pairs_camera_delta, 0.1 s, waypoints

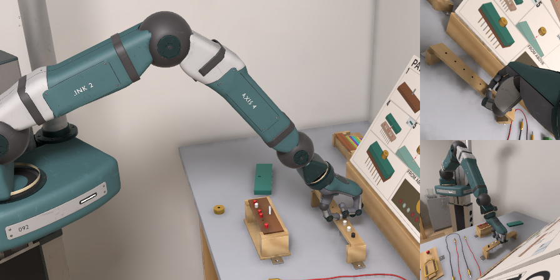R 293 180 1384, 7 89 44, 97 -16 18, 0, tips 18 36 106, 19 55 107, 6 43 72. Base. Camera 837, -6 -89 -44

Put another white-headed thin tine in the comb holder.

position x=-1 y=+1 z=+1 rotation rx=+0.1 ry=-0.2 rz=+0.1 thumb thumb_x=+1 thumb_y=+2 thumb_z=-1 index index_x=+1 index_y=-2 index_z=-1 middle middle_x=+1 middle_y=+0 middle_z=-4 | base forward=-1 left=+0 turn_left=+0.0
